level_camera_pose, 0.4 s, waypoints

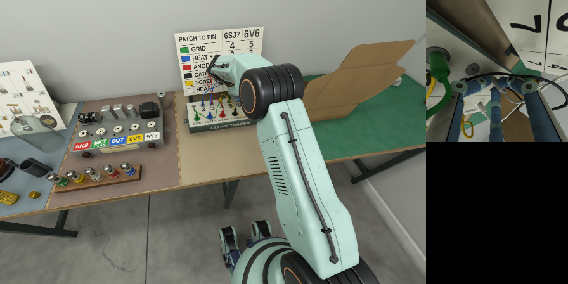R 169 543 652, 59 75 28, 70 -66 29, 13, tips 0 -19 147, 12 4 145, -11 4 145. Base. Head -10 56. Camera 621, 0 83 56, 100 0 0
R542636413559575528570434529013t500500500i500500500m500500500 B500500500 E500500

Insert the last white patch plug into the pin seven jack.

R542638413559576528570435529000t500500501i490499495m511498494
